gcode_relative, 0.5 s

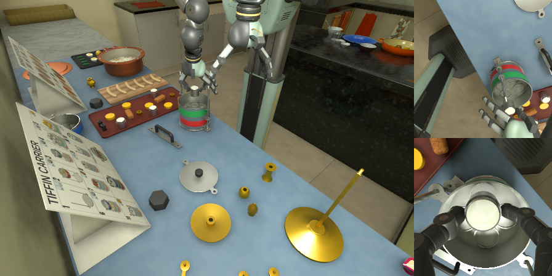R 404 -16 1012, -18 -18 -97, -71 71 0, 36, tips 0 -28 145, 23 91 138, 0 26 147, -23 91 138. L 449 245 1182, -1 0 -100, 83 -56 0, 126, tips 0 86 139, 23 -84 140, 0 -84 140, -23 -84 140. Base. Camera 937 600 1456, -53 -53 -67, -72 69 2

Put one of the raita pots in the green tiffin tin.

T1 G91 G1 X-1.1 Y-2.1 Z-41.6 A0.0 B0.0 C0.0 S21.3
